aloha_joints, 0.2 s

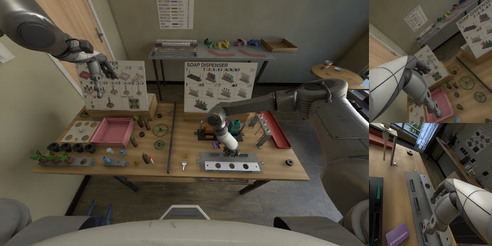R joints 74 46 -100 95 -87 93 17, 447 -228 69, -1 1 -100, -70 -72 0, 39, tips 13 12 130, 16 87 128, 7 47 80, -11 44 72. L joints 61 80 -30 118 -103 89 -130, 538 286 425, 0 0 -100, -100 0 0, 104, tips 9 10 133, 25 -112 135, 6 -113 135, -11 -113 131. Torso joints 793. Base. Head 0 50. Camera 133 1 687, 64 0 -77, 0 -100 0
[1.071, 1.400, -0.522, 2.055, -1.803, 1.555, -2.277, 1.00, 0.009, 0.010, 0.133, 0.025, -0.112, 0.135, 0.006, -0.113, 0.135, -0.011, -0.113, 0.131, 1.286, 0.801, -1.746, 1.655, -1.515, 1.618, 0.304, 0.37, 0.013, 0.012, 0.130, 0.016, 0.087, 0.128, 0.007, 0.047, 0.080, -0.011, 0.044, 0.072, 0.793, 0.000, 0.000, 0.000, 0.001, 0.874]

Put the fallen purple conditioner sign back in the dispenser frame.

[1.070, 1.401, -0.521, 2.055, -1.802, 1.554, -2.277, 1.00, 0.009, 0.010, 0.133, 0.025, -0.112, 0.135, 0.006, -0.113, 0.135, -0.011, -0.113, 0.131, 1.362, 0.722, -1.791, 1.666, -1.679, 1.644, 0.042, 0.28, 0.015, 0.019, 0.123, 0.016, 0.083, 0.124, 0.007, 0.047, 0.081, -0.010, 0.044, 0.071, 0.793, 0.000, 0.000, 0.000, 0.002, 0.873]
